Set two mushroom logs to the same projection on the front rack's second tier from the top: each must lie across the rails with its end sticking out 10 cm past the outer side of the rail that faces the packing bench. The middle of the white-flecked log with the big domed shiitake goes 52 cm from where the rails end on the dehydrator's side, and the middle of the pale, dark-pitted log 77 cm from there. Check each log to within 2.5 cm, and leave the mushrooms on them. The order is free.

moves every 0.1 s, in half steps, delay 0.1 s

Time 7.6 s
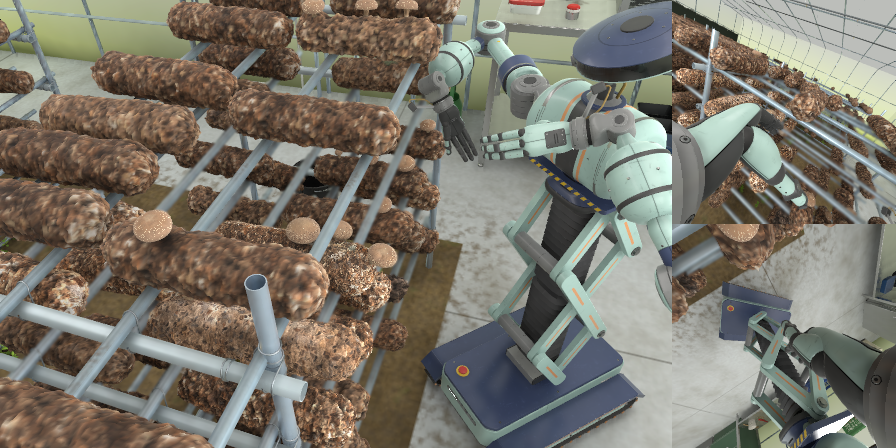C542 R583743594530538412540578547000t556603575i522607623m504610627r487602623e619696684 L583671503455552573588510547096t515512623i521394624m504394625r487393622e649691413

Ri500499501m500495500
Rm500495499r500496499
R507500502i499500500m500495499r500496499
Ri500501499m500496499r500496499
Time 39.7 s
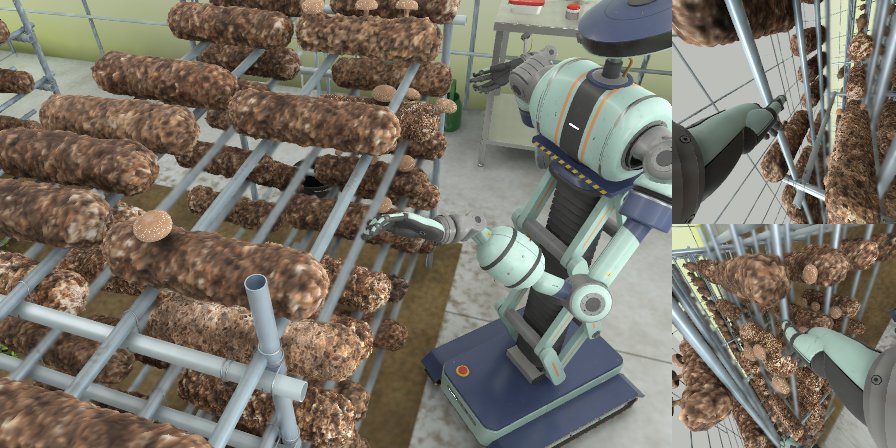C542 R607708650426462444445581517000t556603575i524597627m504600625r488594622e662765617 L513708455438519424563569465000t556396574i521398625m504400626r488398622e631750457

L490476397530472521500e460452481
L494478396531472523500e459450486
L489476395531470525500e451452502
L483474397531470525500e442448515
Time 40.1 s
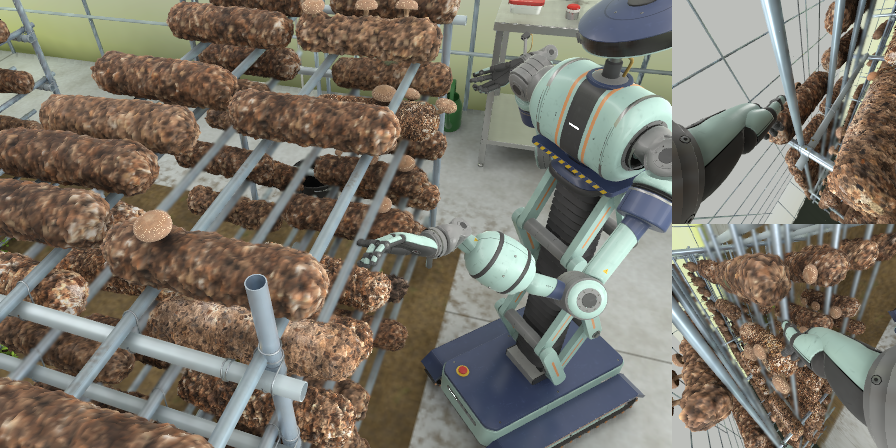C542 R607708650426462444445581517000t556603575i524597627m504600625r488594622e662765617 L510704432450528418555583495000t556396574i521397625m504400626r488398622e625742453

L478472415526476522500
L473468437522484519500
L478474456514488513500
L490480470508492508500
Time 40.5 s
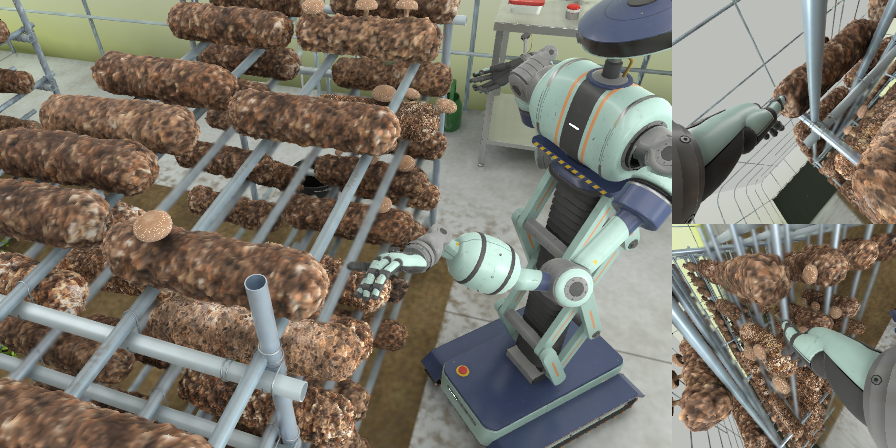C542 R607708650426462444445581517000t556603575i524597627m504600625r488594622e662765617 L505699413460537416540589520000t556396574i521397625m504400626r488398622e615732455

L500490484503494505500
hold
L505496503500500500500
hold
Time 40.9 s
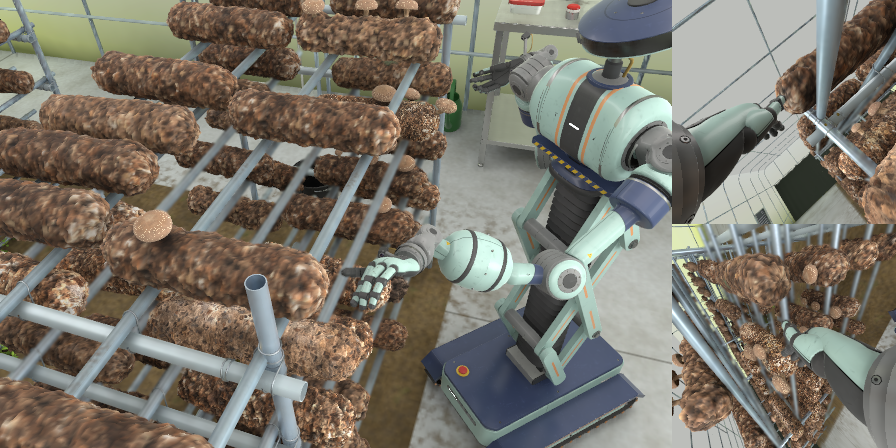C542 R607708650426462444445581517000t556603575i524597627m504600625r488594622e662765617 L503697409462539416535590526000t556396574i521397625m504400626r488398622e611728456

hold
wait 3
L507496502
hold
hold
